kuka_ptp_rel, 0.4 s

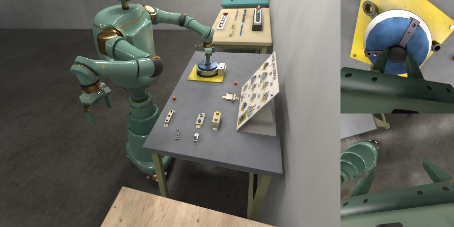R joints 83 17 78 118 39 139 -7, 162 -579 274, 0 0 -100, 0 -100 0, 110. L joints 62 55 -72 100 102 -102 -90, 446 303 94, 0 0 -100, -26 97 0, 40. Torso joints 419. Base. Camera 705 -1123 805, -30 71 -63, 94 32 -10

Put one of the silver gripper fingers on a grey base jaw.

R: PTP_REL {A1 0.01, A2 0.05, A3 0.03, A4 0.01, A5 0.02, A6 -0.02, A7 -0.04}
L: PTP_REL {A1 0.69, A2 0.32, A3 -0.01, A4 0.60, A5 0.92, A6 -0.85, A7 0.63}
L: GRIP(51.6)
